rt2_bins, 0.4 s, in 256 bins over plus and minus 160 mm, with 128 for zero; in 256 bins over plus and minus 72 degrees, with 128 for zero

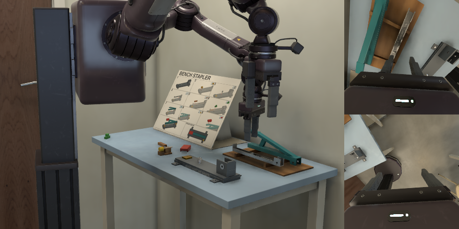R 376 -292 290, 0 0 -100, 0 -100 0, 110. L 549 122 105, 0 1 -100, -77 -63 0, 44. Base. Camera -126 -1305 506, 26 94 -21, 96 -26 0

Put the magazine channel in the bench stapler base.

0 128 128 128 128 128 128 0 148 127 102 128 129 97 154 128 128 128
